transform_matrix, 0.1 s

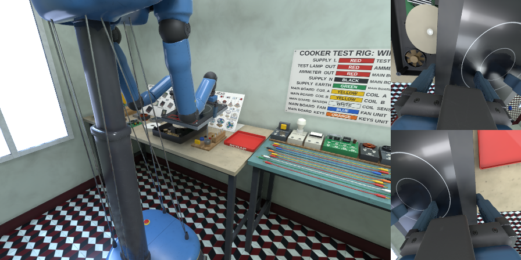R 479 -100 224, 12 15 -98, 2 -99 -15, 94. L 480 100 224, 11 -16 -98, -2 -99 16, 94. Base. Camera -541 -775 612, 74 56 -38, 60 -80 -2
right matrix: 0.993 0.016 0.115 0.479 -0.002 -0.988 0.155 -0.100 0.116 -0.154 -0.981 0.224; gripper: 0.094
left matrix: 0.994 -0.023 0.109 0.480 -0.005 -0.986 -0.164 0.100 0.112 0.163 -0.980 0.224; gripper: 0.094
base: 0.000 0.000 0.000

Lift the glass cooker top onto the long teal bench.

right matrix: 0.992 0.026 0.123 0.480 0.004 -0.984 0.178 -0.087 0.125 -0.176 -0.976 0.228
left matrix: 0.993 -0.027 0.113 0.480 -0.006 -0.983 -0.183 0.089 0.116 0.181 -0.977 0.227
base: 0.000 -0.003 0.000
